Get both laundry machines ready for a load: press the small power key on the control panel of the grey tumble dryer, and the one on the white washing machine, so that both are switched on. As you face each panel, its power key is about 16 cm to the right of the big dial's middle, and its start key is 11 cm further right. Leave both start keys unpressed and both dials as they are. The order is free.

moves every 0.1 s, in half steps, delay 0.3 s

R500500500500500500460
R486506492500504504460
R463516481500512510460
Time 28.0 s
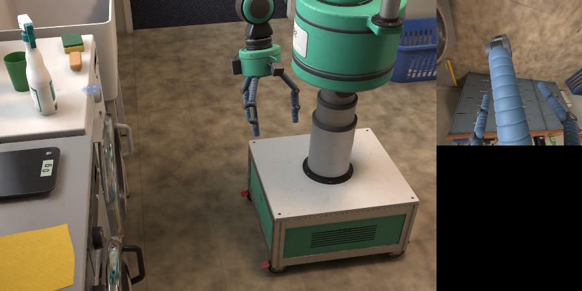C536 R527687525511595471543522587128e555506599

R435526470498520514500
R411532464497526520460
R397536465497530524460
R391536465495532524460
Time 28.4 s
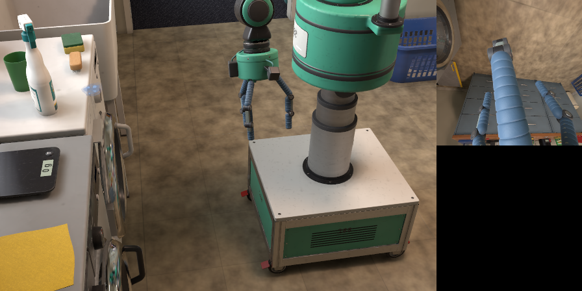C536 R522690523506595470547524585108e554507597

R391534465493532524460
R391532469491532524460
R391534469491532524460
R389532469489532524466
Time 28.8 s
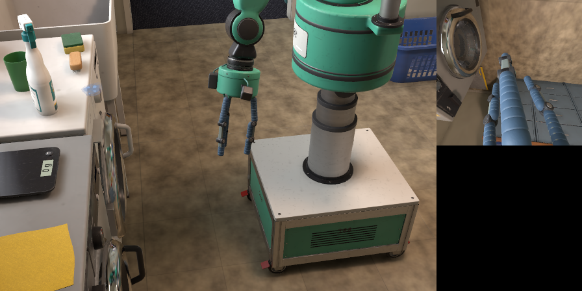C536 R501697516486594469559533573054e548514589

R391534469487532524500
R391532467485530524500
R391532469483530522500
R391530467483528522500
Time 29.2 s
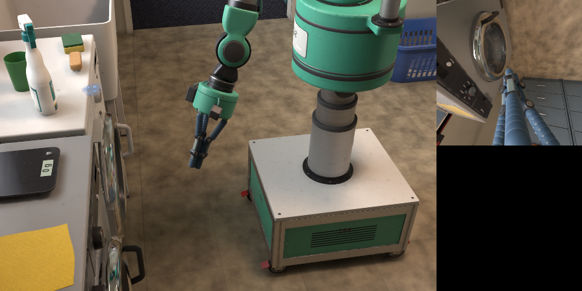C536 R479704509465588468568547556002e542525583

R393532469481526523500
R393534469481526523500
R399532473479522521500
R411528474480518519500
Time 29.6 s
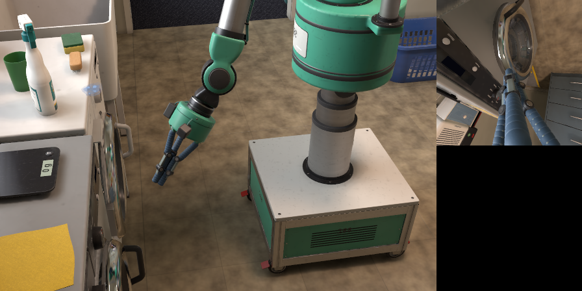C536 R456711502446578468569562536002e537542579

R427522480482514514500
R445518481486512512500
R466512489492508508500
hold
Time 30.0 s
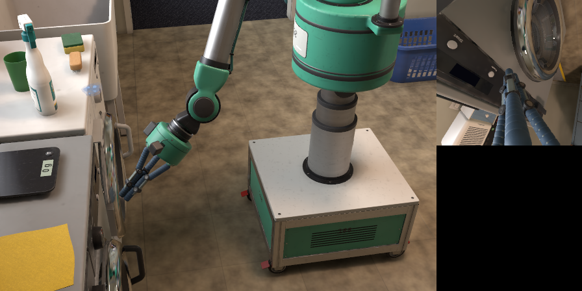C536 R437718497433567468565574517002e531560575

hold
hold
hold
R498498502
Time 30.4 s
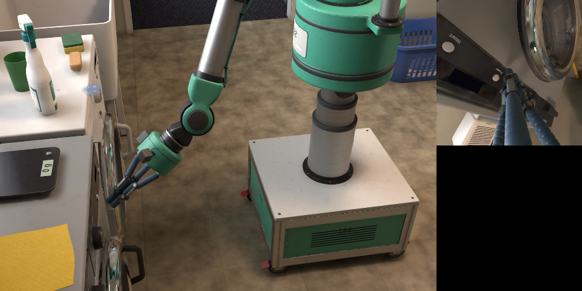C536 R431720495428562468562577511002e528568573

R494496504
R490496504
R488496506
R490496506
R490494504
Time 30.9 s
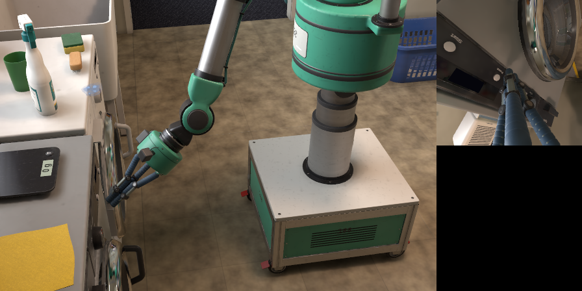C536 R430720495428562468562578511002e528568573

R490494502
R490498500
R490500500
R488500498
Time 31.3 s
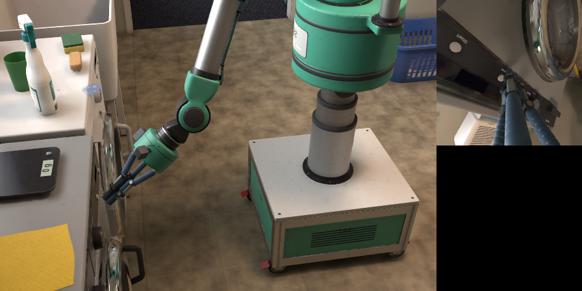C536 R428719496428562468562578511002e527567575

R488498498
R488496498
R500500500500500500500
R500498500
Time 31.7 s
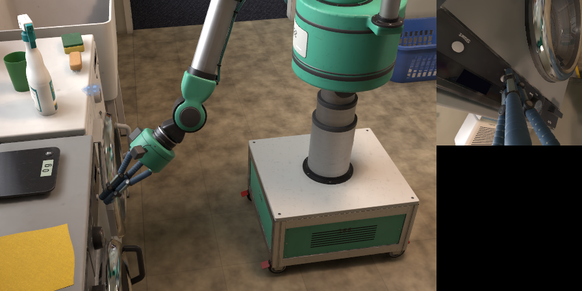C536 R426719496428562468562577511002e526568575

hold
hold
hold
hold
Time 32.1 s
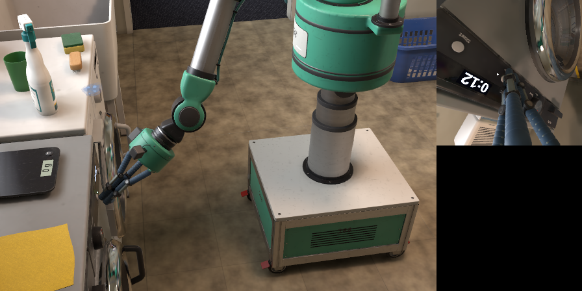C536 R426719496429562468562577511002e526568575

R502498500
R524496503498500502500
R544496507
R540500507
hold
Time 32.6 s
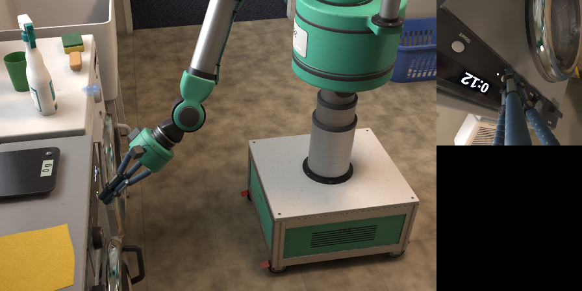C536 R426719496429562468563577511002e526568575

hold
hold
R507500528502500500500
R513500558504500500500
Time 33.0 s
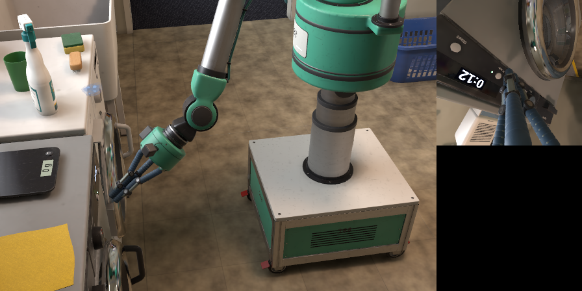C536 R432719497428561467562578510002e529566575

R514498588506500500500
R511498600508502502500
R507500610508502502500
R505500614508502502500
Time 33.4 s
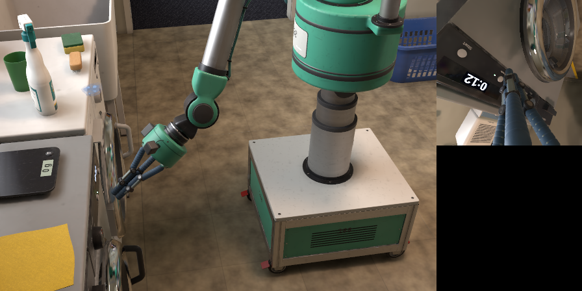C536 R433719503428562468562578511002e530564577

R499500614508500500500
R497500614510500502500
R493500614510502502500
R491500612508502502500
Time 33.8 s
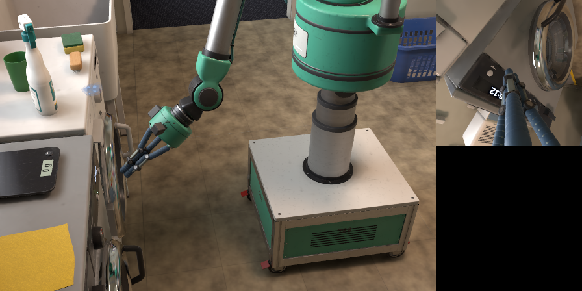C536 R435719524428563471561578515002e529559588

R489498612508502502500
R487500612508502502500
R485500612510502502500
R483500610510502502500
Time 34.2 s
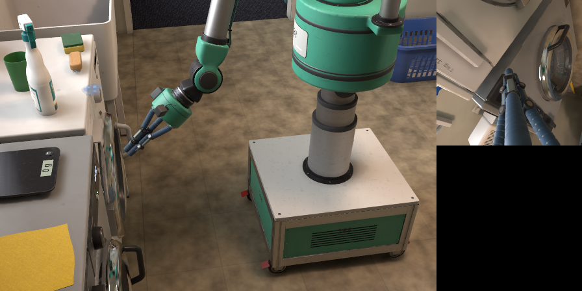C536 R434719548427564475561577520002e527554599

R481500613508502500500
R481500613508502500500
R479500613508500502500
R477498609510500502500
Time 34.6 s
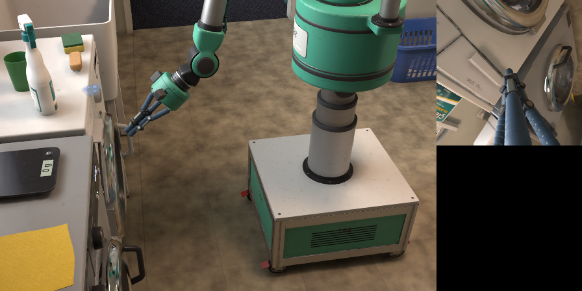C536 R431719571427565479560576524002e524551611

R473498611510502502500
R471498609508502502500
R471500607508502502500
R469500609510502502500
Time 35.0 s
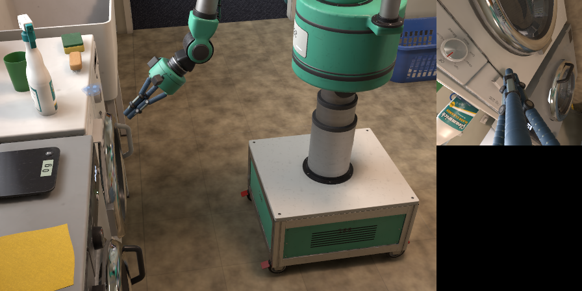C536 R427719594427565482560575529002e520550624

R465500609510502502500
R461498607508502502500
R455498603508502502500
R453498599510502500500
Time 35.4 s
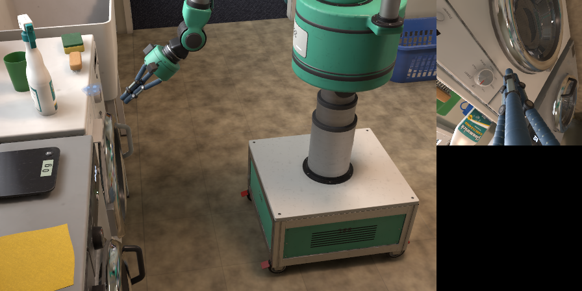C536 R421719617426566486559574533002e517549637

R452500589508500500500
R454498575508500502500
R459500555
R467498537504502500500
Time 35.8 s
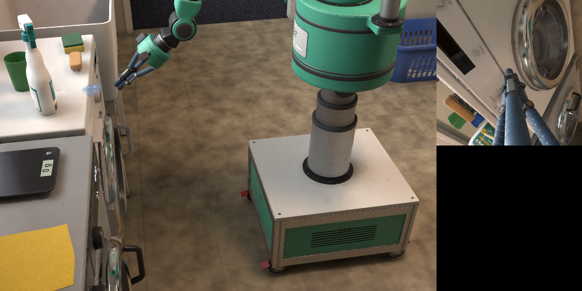C536 R412718639425566490559572537002e512550649

R483500520
hold
R500498500
hold
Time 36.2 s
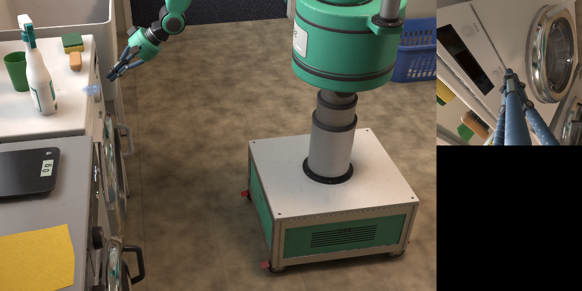C536 R404719651425566492558571539002e509552656

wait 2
R498500500
R492498498
R488498498
R488498498
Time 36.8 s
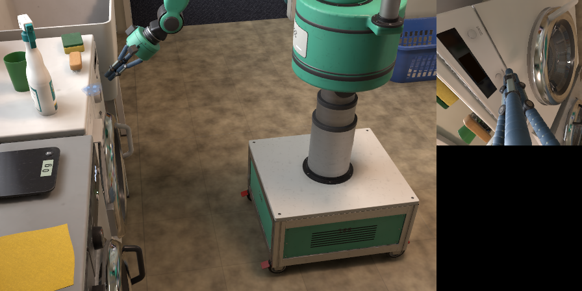C536 R403718652425566493559571539002e508552656

R490500498
R488500498
R488500498
R488498498
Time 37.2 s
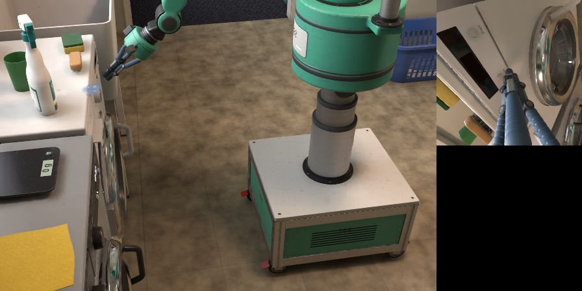C536 R401718652425566493559571539002e508553656

R490498498
R488500498
R488500498
R488500498
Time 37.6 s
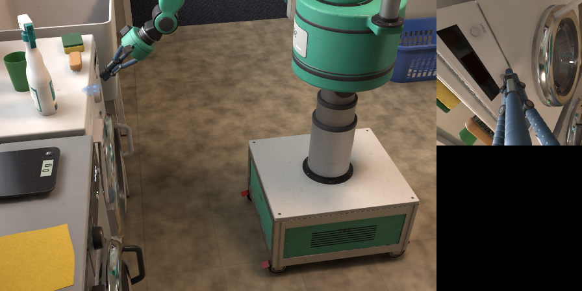C536 R398718651425566493559571539002e507553656

R486498498
R500500500
hold
hold
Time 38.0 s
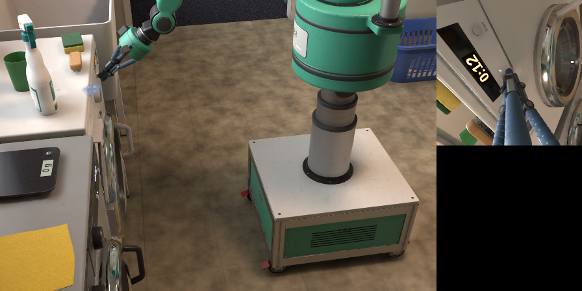C536 R397718651425566493559571539002e506554656

hold
hold
hold
R528496505
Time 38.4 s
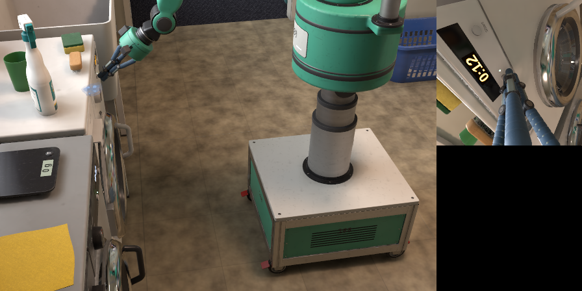C536 R397718651425566493559571539002e506554656

R558490508500500500540
R582478512500500502540
R588468514500500500540
R590456514500500500540
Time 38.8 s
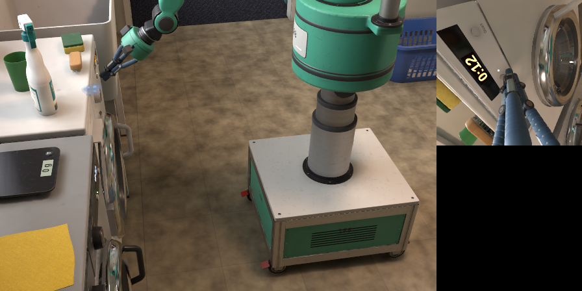C536 R401718652425566493559571539002e507553656

R584448514500500500540
R570450510500500500540
R552458509500500500540
R528478503500500500540
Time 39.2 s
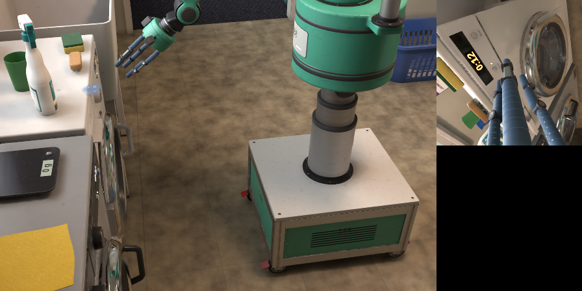C536 R419711654425566493558571539048e517543658

R510492502500500498531
hold
hold
hold
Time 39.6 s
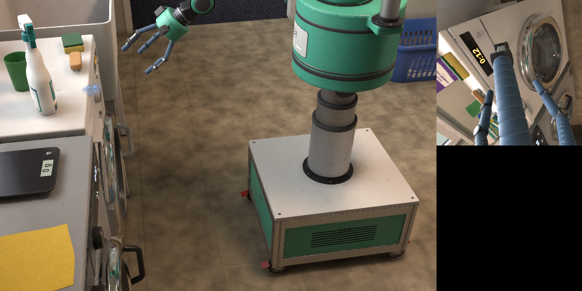C536 R428703656425565493558571539120e525535659

hold
hold
hold
hold
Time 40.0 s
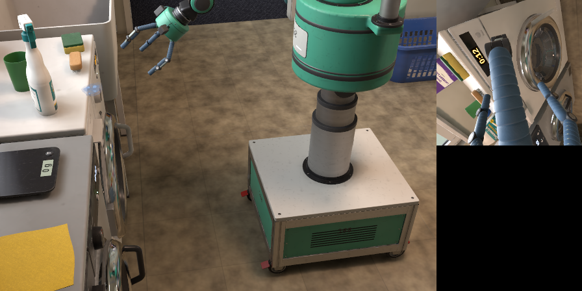C536 R428703656425566493559571539128e526534659

hold
hold
hold
hold
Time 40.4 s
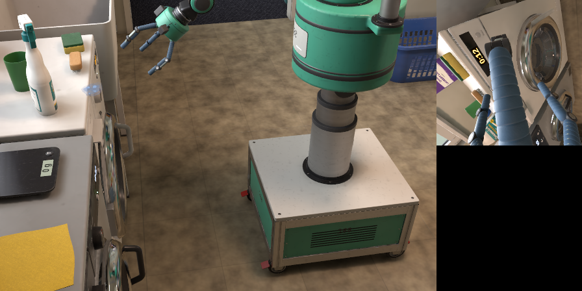C536 R428703656425566493559571539128e526534659

done
